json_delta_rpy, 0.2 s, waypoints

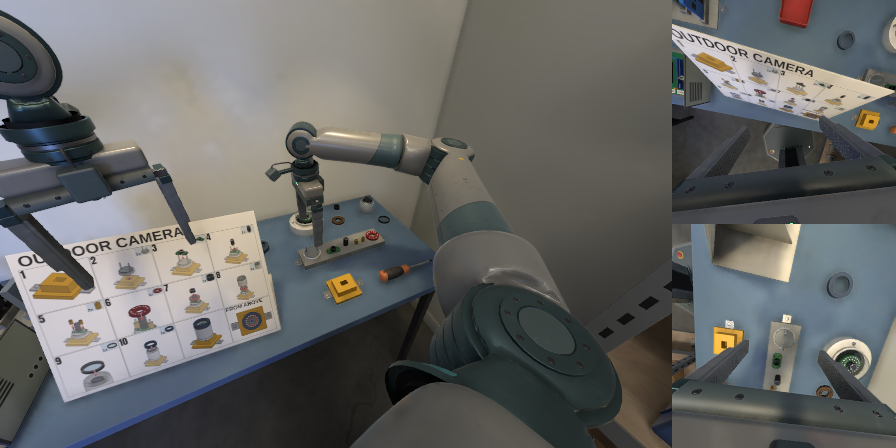R 555 -379 131, 0 0 -100, 94 -34 0, 128. L 522 -20 289, 0 0 -100, 0 -100 0, 128. Base. Camera 118 -63 547, 57 -56 -60, -70 -72 0

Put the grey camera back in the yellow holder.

{"right": {"position": {"x": 0.0, "y": 0.1, "z": -22.5}, "rotation": {"roll": 0.1, "pitch": 0.1, "yaw": -0.2}, "grip": 0.69}, "left": {"position": {"x": 0.1, "y": 0.0, "z": -0.1}}, "base": {"forward": 0.2, "left": -0.2, "turn_left": 0.0}}
